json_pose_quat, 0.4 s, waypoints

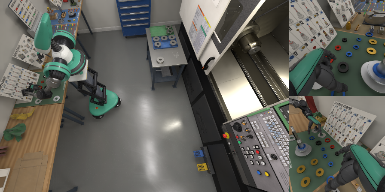R 458 -302 196, -29 42 -86, 83 56 0, 72, tips 15 -12 123, 15 105 124, 6 44 75, -10 40 66, -21 39 60. L 521 47 77, -37 -34 -87, -69 72 1, 57, tips 15 3 124, 15 -95 125, 6 -44 74, -10 -40 66, -21 -39 60. Base. Camera -684 943 1361, -4 -43 -90, -99 13 -2
{"right": {"position": [0.458, -0.302, 0.196], "rotation": [0.233, -0.451, -0.853, -0.123], "gripper": 0.072, "thumb": [0.015, -0.012, 0.123], "index": [0.015, 0.105, 0.124], "middle": [0.006, 0.044, 0.075], "ring": [-0.010, 0.040, 0.066], "little": [-0.021, 0.039, 0.060]}, "left": {"position": [0.521, 0.047, 0.077], "rotation": [0.242, 0.361, -0.896, 0.091], "gripper": 0.057, "thumb": [0.015, 0.003, 0.124], "index": [0.015, -0.095, 0.125], "middle": [0.006, -0.044, 0.074], "ring": [-0.010, -0.040, 0.066], "little": [-0.021, -0.039, 0.060]}, "base": [0.000, 0.000, 0.000]}

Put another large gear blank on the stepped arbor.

{"right": {"position": [0.458, -0.303, 0.196], "index": [0.016, 0.106, 0.124], "middle": [0.006, 0.043, 0.074]}, "left": {"position": [0.586, 0.094, 0.059], "rotation": [0.203, 0.585, -0.771, 0.152], "gripper": 0.058, "thumb": [0.015, 0.003, 0.125], "ring": [-0.010, -0.040, 0.065], "little": [-0.021, -0.039, 0.059]}}
